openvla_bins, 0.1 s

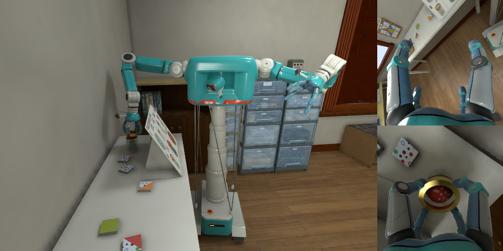R -341 42 1193, -9 96 25, 19 -23 95, 68, tips 0 -43 123, 41 0 123, 0 38 123, -40 0 123. L 474 -110 860, -70 71 4, -20 -24 95, 126, tips 0 73 123, 73 0 123, 0 -73 123, -73 0 123. Base. Camera 562, -2 -94 -35

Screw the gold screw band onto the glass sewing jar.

128 131 129 128 128 128 107 128 128 128 128 128 128 128 128 128 128 128 128 128 128 128 128 128 128 255 128 128 128 128 128 128 128 128 128 128 128 128 128 128 128
